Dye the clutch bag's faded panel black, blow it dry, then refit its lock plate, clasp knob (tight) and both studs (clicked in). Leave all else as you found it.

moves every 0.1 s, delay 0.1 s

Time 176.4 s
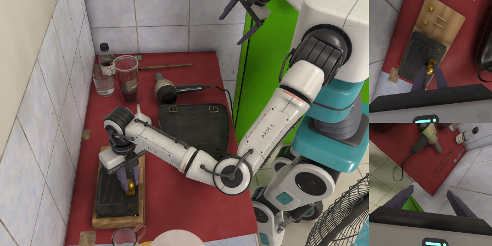C546 R547694562456586524444452567112e634678571 L463729405500600501578500563025e530671373

L500500500500541500500
L500500500500553500500
L500500500500555500500e496483488
L500500500500555500500
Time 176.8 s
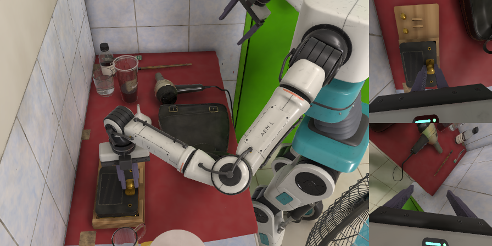C546 R547694562456586524444452567112e634678571 L463729405500600500600500506024e529667370

L500500500500555500500
L500500500500555500500
L500500500500555500500
L500500500500555500500
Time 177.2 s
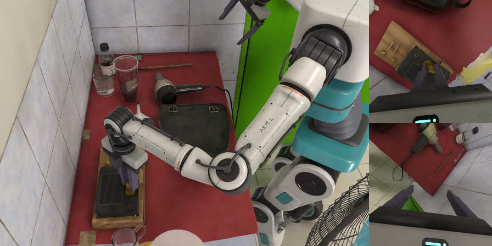C546 R547694562456586524444452567112e634678571 L463729405500600500571500430024e527661366

L500500499500555500500
L500500499500555500500
L500500500500555500500
L500500500499555500500
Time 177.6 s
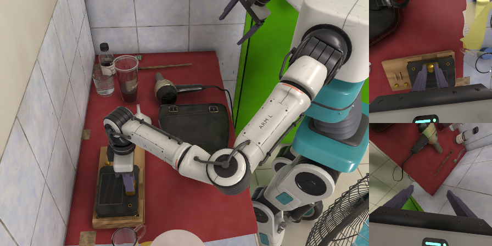C546 R547694562456586524444452567112e634678571 L463729405500600501496501400024e526657365

L500500499500556500500
L500500499500556500500
L500500499500555501500
L500500499500555501500
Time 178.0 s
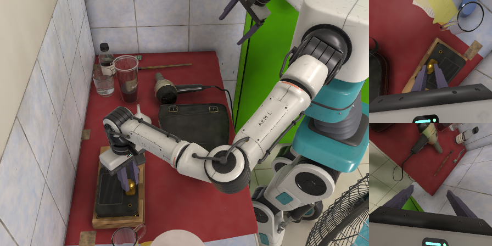C546 R547694562456586524444452567112e634678571 L463729406500600501423501436024e525654364

L500500499499555500500
L500500499499555500500
L500500500500555500500
L500500500500555500500
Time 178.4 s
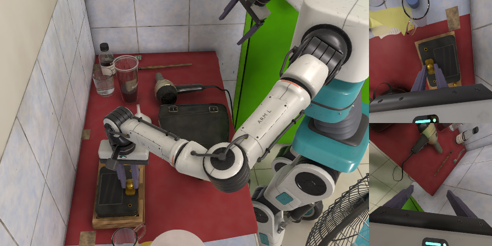C546 R547694562456586524444452567112e634678571 L463729405500600500401500514024e524651363

L500500500500555501500
L500500500500556501500
L500500500500556500500
L500500500500555500500
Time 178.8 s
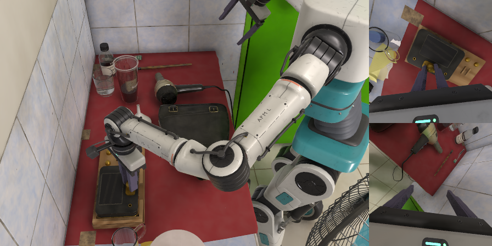C546 R547694562456586524444452567112e634678571 L463729405500600500445500583024e524649362

L500500499500555500500
L500500499500555500500
L500500499500554500500
L500500499500537500500
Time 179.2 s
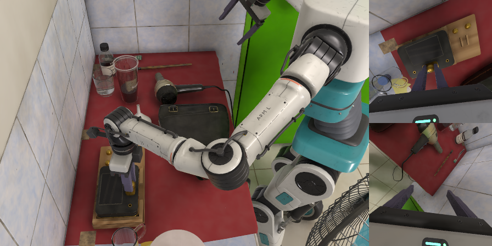C546 R547694562456586524444452567112e634678571 L463729405500600500524500597024e523648362

hold
L500500499500502500500
hold
L500500499500500500510
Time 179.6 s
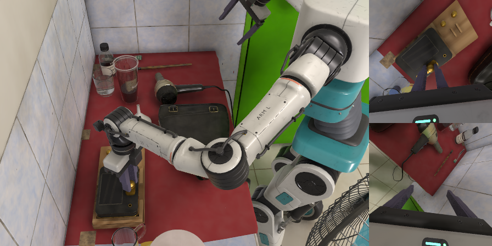C546 R547694562456586524444452567112e634678571 L463729406500600500546500589024e523647362

hold
hold
hold
hold
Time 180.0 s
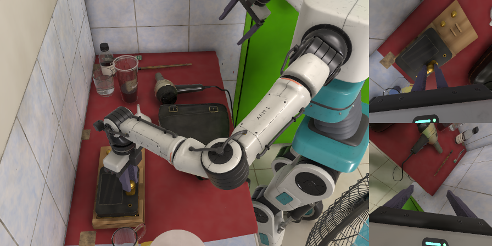C546 R547694562456586524444452567112e634678571 L463729405500600500546500589030e523647362

hold
L499500501500498500500
L499500501500481500500
L500500501500459500500
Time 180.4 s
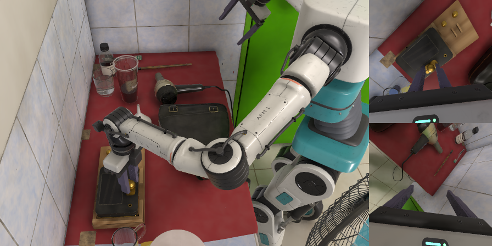C546 R547694562456586524444452567112e634678571 L463729405500600500542500591034e523647362

L501500500500448500500
L500500500500445500500
L500500500500445500500
L500500500500445500500
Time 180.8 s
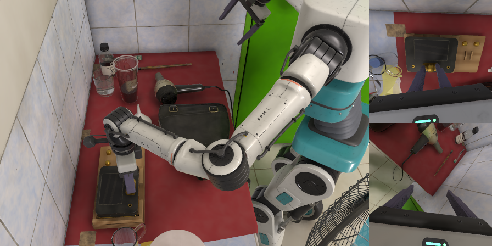C546 R547694562456586524444452567112e634678571 L463729405500600500466500594034e523648362

L500500501500445500500
L500500500500444500500
L500500499500444500500
L500500500500445500500
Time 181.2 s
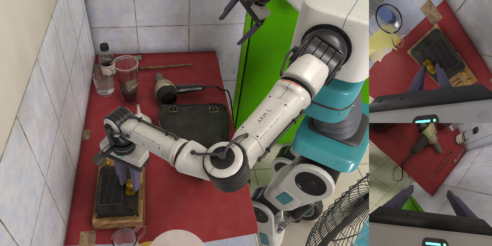C546 R547694562456586524444452567112e634678571 L463729405500600500407499537034e524650363

L500500501500445500500
L501500500500445499500
L500500499500445499500
L500500500500445500500
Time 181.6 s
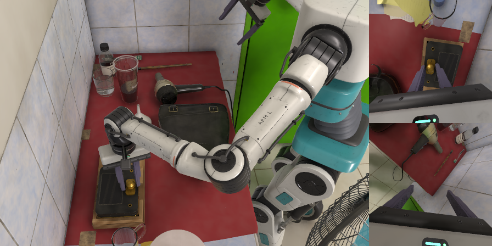C546 R547694562456586524444452567112e634678571 L463729405500600500410500456034e525652363

L500500501500445500500
L500500500500445500500
L500500500500445500500e501503501
L500500500500445500500
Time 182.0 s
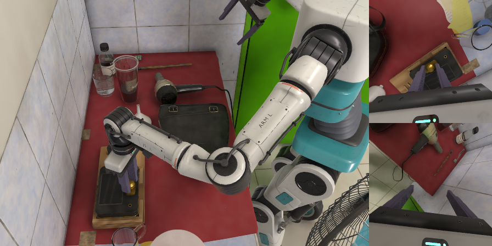C546 R547694562456586524444452567112e634678571 L463729405500600500472500404034e526655364

L500500500500445500500
L501500500500445500500
L500500500500445500500
L500500500500445500500
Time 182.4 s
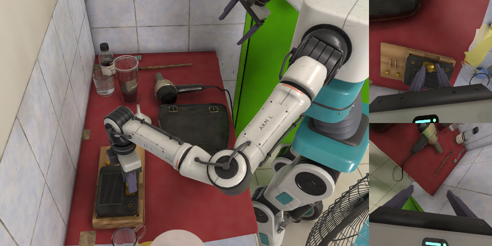C546 R547694562456586524444452567112e634678571 L463729405500600500553500415034e526658365

L500500499500444500500
L500500500500444500500
L500500500500445500500
L500500500500445500500
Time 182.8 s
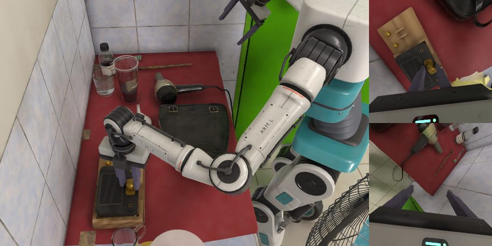C546 R547694562456586524444452567112e634678571 L463729405500600500599500483034e528663367

L500500500500445500500
L500500500500447500486
L500500500500464500500
L500500500500486500500
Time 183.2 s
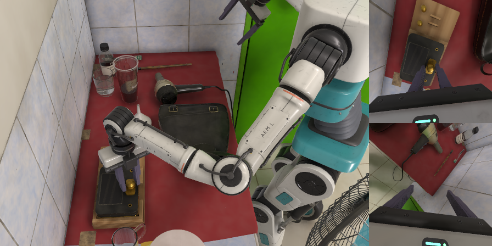C546 R547694562456586524444452567112e634678571 L463729405500600500582500558034e530669372

hold
hold
hold
L500500500500501500500
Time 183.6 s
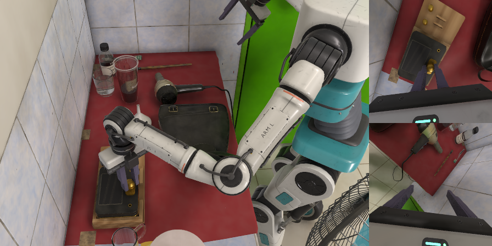C546 R547694562456586524444452567112e634678571 L463729405500600500578499562025e530670372

L500500500500519501500
L500500500500541501500
L500500500499552500500
L500500500499555500500e494483490
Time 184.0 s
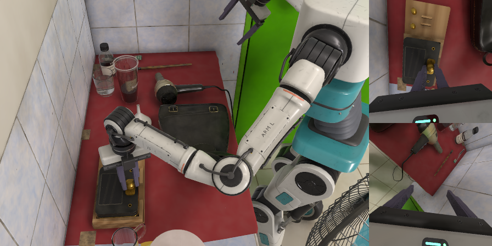C546 R547694562456586524444452567112e634678571 L463729405500600500596500527025e530668370

L500500500500555500500
L500500500500555500500
L500500500500555500500
L500500500500555500500
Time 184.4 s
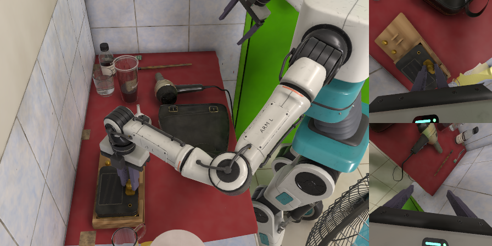C546 R547694562456586524444452567112e634678571 L463729405500600500584500446025e527662367

L500500500500555500500
L500500500500555500500
L500500500500555500500
L500500500500556500500
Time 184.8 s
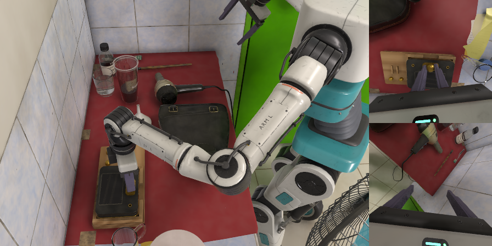C546 R547694562456586524444452567112e634678571 L463729405500600500517500401025e526657365

L500500500500556500500
L500500499500555500500
L500500499500555500500
L500500499500555500500
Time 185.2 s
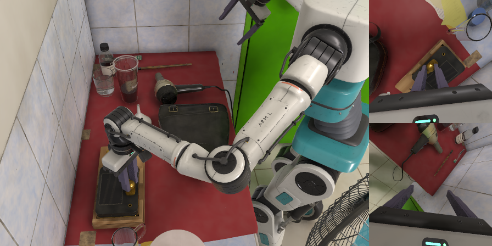C546 R547694562456586524444452567112e634678571 L463729406500600500438500422025e525654364

L500500499500555500500
L500501499500555500500
L500501499499555500500
L500501499499555501500
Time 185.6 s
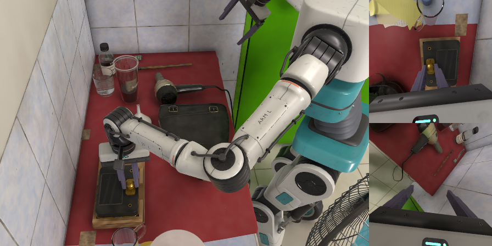C546 R547694562456586524444452567112e634678571 L463729406500600500400500494025e524651363

L500501499500555501500
L499501499500555500500
L499501499500556500500
L499501499500556500500
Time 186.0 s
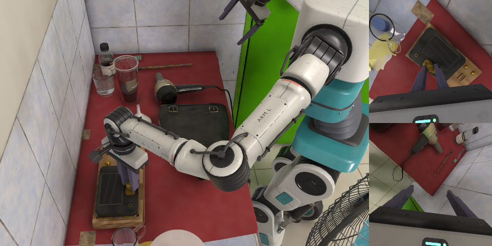C546 R547694562456586524444452567112e634678571 L463729406500600500428500570025e524649363

L499501499500555501500
L499501499500555501500
L499501499500555500500
L499501499500554500500
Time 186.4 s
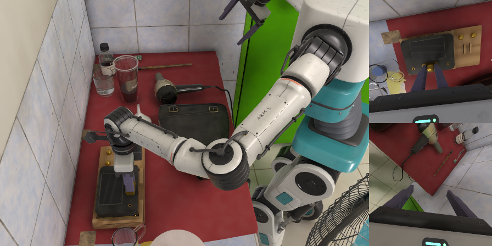C546 R547694562456586524444452567112e634678571 L463729405500600500504500600025e523648362

L499501500500537501500
hold
hold
L499500500500500500500
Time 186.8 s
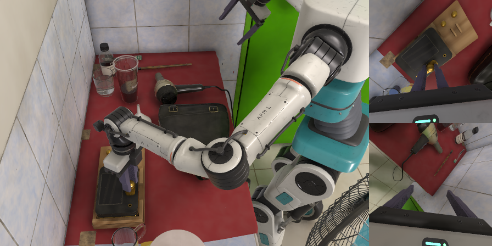C546 R547694562456586524444452567112e634678571 L463729405500600500545500589025e523647362

hold
hold
L499500500500500500510
L499500500500500500509
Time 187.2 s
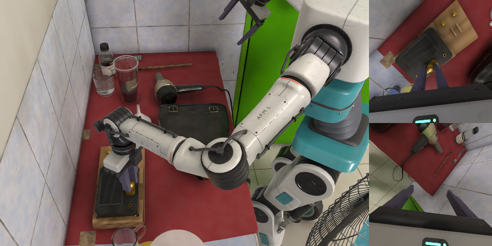C546 R547694562456586524444452567112e634678571 L463729405500600500546500589025e523647362

hold
hold
hold
hold
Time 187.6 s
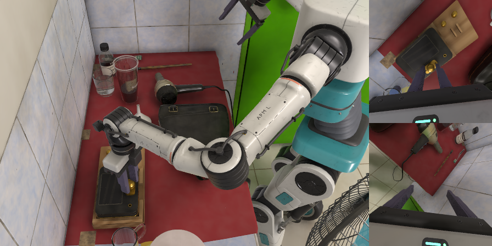C546 R547694562456586524444452567112e634678571 L463729405500600500546500589034e523647362

L501500500500498500500
L501501500500481500500
L500500500500459500500
L500500500500448500500
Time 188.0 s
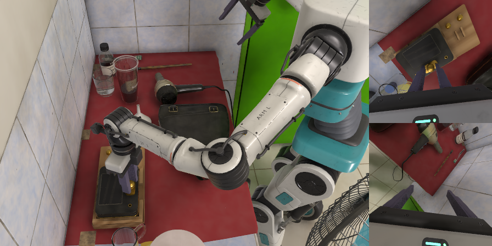C546 R547694562456586524444452567112e634678571 L463729405500600500527500596034e523647362

L500500500500445500500
L500500500500445500500
L500500500500445500500
L500500501500445500500
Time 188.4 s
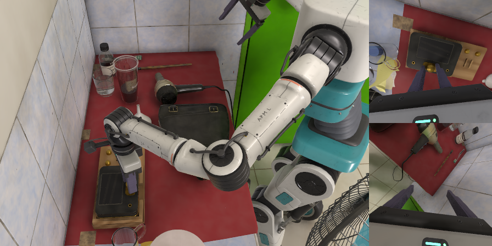C546 R547694562456586524444452567112e634678571 L463729405500600500447500585034e523649362

L500500500500445500500
L500501500500445500500
L500500500500445500500
L500500500500445499500
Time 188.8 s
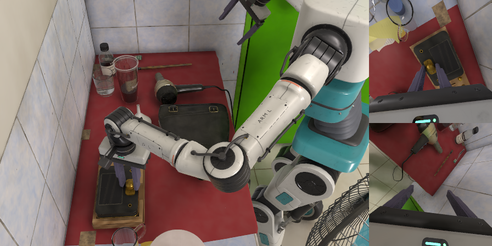C546 R547694562456586524444452567112e634678571 L463729405499600500402499518034e524650363

L500500500500445499500
L500500500500444500500
L500500500500444500500
L500500500500445500500
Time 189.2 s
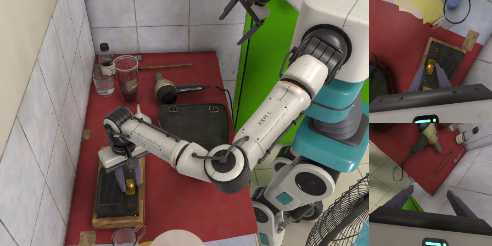C546 R547694562456586524444452567112e634678571 L463729405500600500421500438034e525653363

L500501500500445500500
L500500500500445500500e501504501
L500500500500445500500
L500500500500445500500
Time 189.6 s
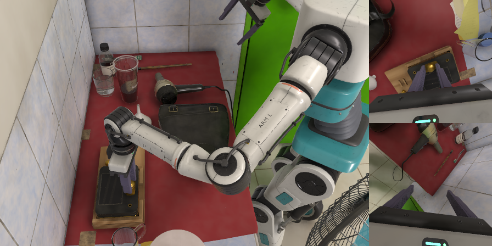C546 R547694562456586524444452567112e634678571 L463729405500600500493500400034e526656364

L501500500500445500500
L500500500500445500500
L500500500500445500500
L500500500500445500500
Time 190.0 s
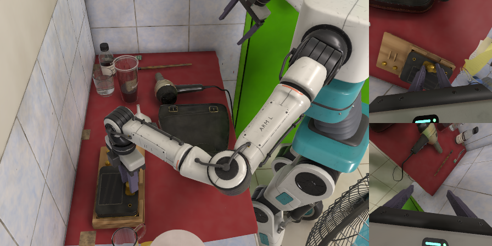C546 R547694562456586524444452567112e634678571 L463729405500600500569500428034e527659365

L500500500501445500500
L500500500500445500500
L500500500500445500500
L500500500500445500500
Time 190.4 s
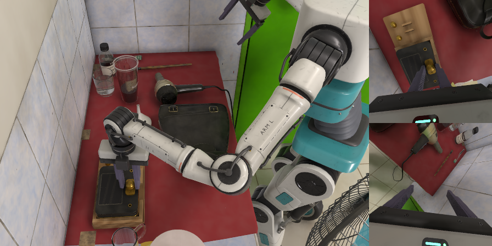C546 R547694562456586524444452567112e634678571 L463729405500600500600500503034e528664368

L500501500500446500486
L500501500500463500500e502507505
L500500500500486500500
hold
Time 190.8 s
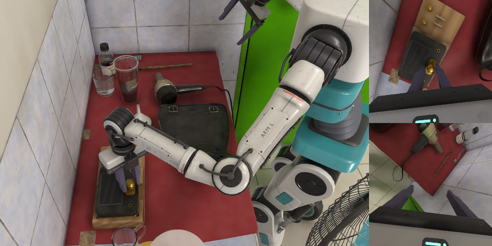C546 R547694562456586524444452567112e634678571 L463729405500600500578500562034e530670371

hold
hold
hold
hold
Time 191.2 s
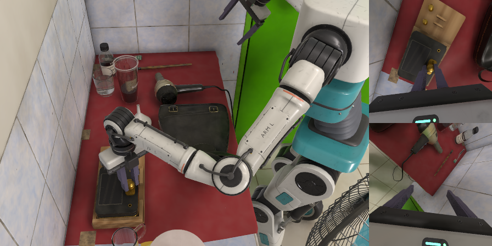C546 R547694562456586524444452567112e634678571 L463729405500600500578500562024e530669371

L500500500500523500500
L500500500500546500500
L500500500500554500500
L500500500500555500500
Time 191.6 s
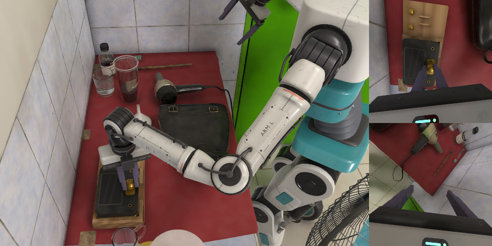C546 R547694562456586524444452567112e634678571 L463729405500600500597500523024e529667370

L500500500500555500500
L500500500500555500500
L500500500500556501500
L500500500500556501500
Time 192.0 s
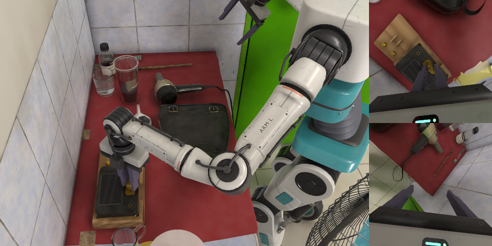C546 R547694562456586524444452567112e634678571 L463729405500600500582500443024e527662367

L500500500500555500500
L500500500500555500500
L500500500500555500500
L500500500500555500500
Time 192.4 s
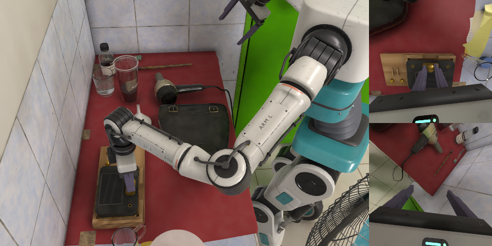C546 R547694562456586524444452567112e634678571 L463729405500600500512500401024e526657365

L500500500500555500500
L500500499500556500500
L500500499500556500500
L500500499499555501500
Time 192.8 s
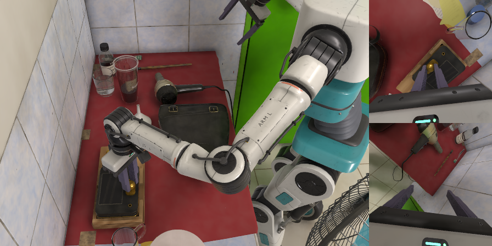C546 R547694562456586524444452567112e634678571 L463729406500600501435501424024e525654364

L499500499499555501500
L499500499500556500500
L499500499500556500500
L499500499500555500500
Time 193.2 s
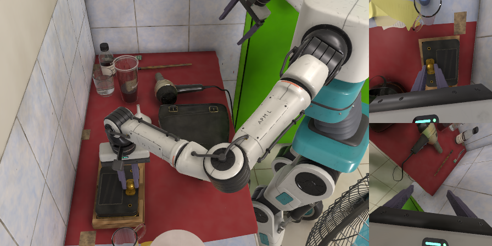C546 R547694562456586524444452567112e634678571 L463729406500600501400500498024e524652363

L499500499499555501500
L499500499499556501500
L499500499500556501500
L499500499500555500500
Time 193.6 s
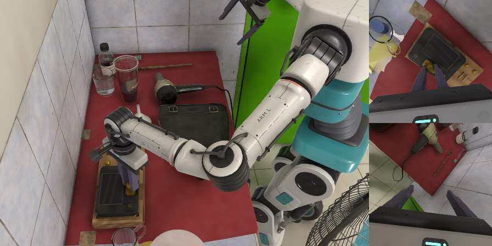C546 R547694562456586524444452567112e634678571 L463729405500600500431500572024e524650363

L499500500500556500500
L501500500500557500500
L501500500500556500500
L500500499500551500500
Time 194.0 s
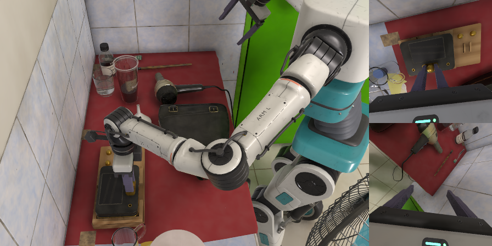C546 R547694562456586524444452567112e634678571 L463729406500600500508500600024e523648362

L500500499500533500500
L500500500500492500500
hold
hold
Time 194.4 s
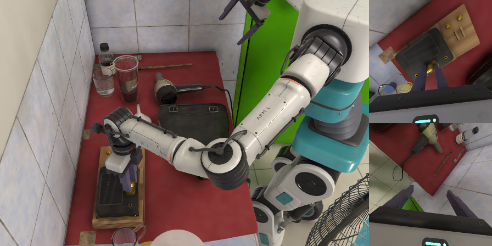C546 R547694562456586524444452567112e634678571 L463729406500600500530500595025e523647362

hold
hold
L500500500500500500510
L500500500500500500509
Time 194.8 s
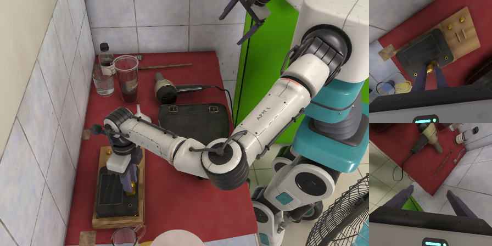C546 R547694562456586524444452567112e634678571 L463729406500600500529500596025e523648362

hold
hold
hold
hold
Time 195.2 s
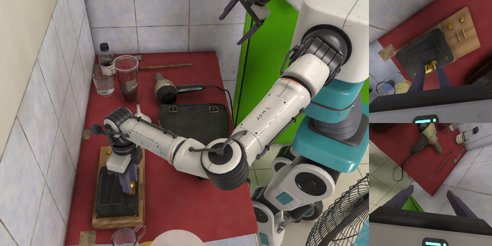C546 R547694562456586524444452567112e634678571 L463729406500600500529500596034e523648362

L500500500500496500500
L500500500500478500500
L500500500500458500500
L500500500500449500500
